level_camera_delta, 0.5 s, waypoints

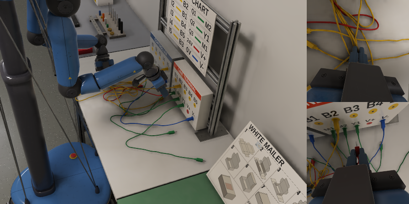R 101 1017 1269, 42 89 18, 38 0 -93, 11. L -183 1158 1504, 21 80 -56, -94 0 -35, 5. Base. Camera 1182, 3 65 76, 100 -5 0

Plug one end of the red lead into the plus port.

R549575464499500499489 L499501501500500501495 B500500500
